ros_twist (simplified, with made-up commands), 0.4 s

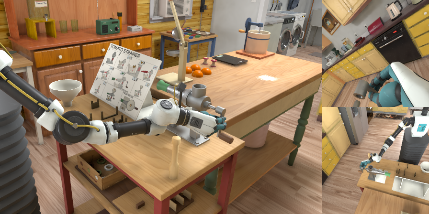R 581 -683 140, 94 -22 -28, -24 -97 -6, 3, tips 15 36 125, 23 53 126, 7 54 125, -10 43 56, -22 41 51. Base. Camera -293 -1032 620, 73 52 -43, 60 -80 4

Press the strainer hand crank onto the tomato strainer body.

twist: {linear: {x: 0.004, y: 0.015, z: -0.002}, angular: {x: -0.03, y: -0.05, z: 0.02}}
gripper: {position: 0.000}
thumb: {thumb_x: 0.000, thumb_y: 0.000, thumb_z: 0.000}
index: {index_x: 0.000, index_y: 0.000, index_z: 0.000}
middle: {middle_x: 0.000, middle_y: 0.000, middle_z: 0.000}
ring: {ring_x: 0.000, ring_y: 0.000, ring_z: 0.000}
little: {little_x: 0.000, little_y: 0.000, little_z: 0.000}
cmd_vel: {linear: {x: 0.000, y: 0.000}, angular: {z: 0.000}}
